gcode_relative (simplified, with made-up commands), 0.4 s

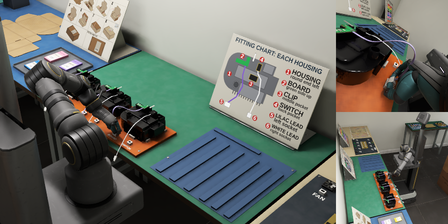R 362 278 24, 26 -6 -96, -5 -100 5, 3, tips 14 28 90, 15 49 91, 6 38 53. Base. Camera -512 -936 1079, 57 61 -55, 73 -69 -1

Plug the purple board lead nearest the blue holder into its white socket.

G91 G1 X0.4 Y-0.6 Z-5.1 A0.0 B0.0 C0.0 S0.0
